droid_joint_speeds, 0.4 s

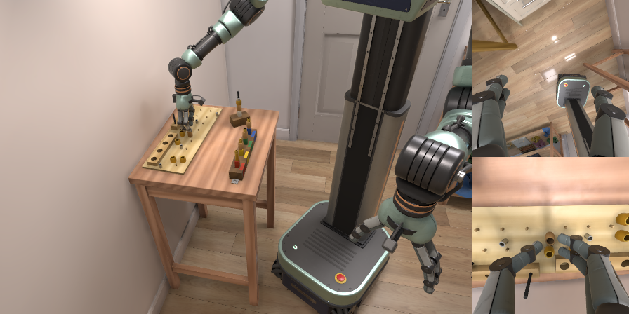R joints -10 41 66 49 -60 -48, 317 -546 64, 4 2 -100, 87 48 4, 23, tips 0 -21 146, 12 19 147, -12 20 147. L joints 22 15 86 15 -109 89, 524 334 269, 0 0 -100, 0 -100 0, 126, tips 0 75 145, 12 -74 147, -12 -74 147. Torso joints 938. Base. Camera 972 410 850, -52 -56 -65, -69 72 -6

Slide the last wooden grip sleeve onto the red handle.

[0.02, -0.01, -0.03, 0.00, 0.00, -0.02, 0.81, 0.000, 0.000, 0.000, 0.000, 0.000, 0.000, 0.000, 0.000, 0.000, 0.00, 0.00, -0.01, 0.00, 0.00, 0.00, 0.00, 0.000, 0.000, 0.000, 0.000, 0.000, 0.000, 0.000, 0.000, 0.000, 0.000, 0.000, 0.000, 0.000]
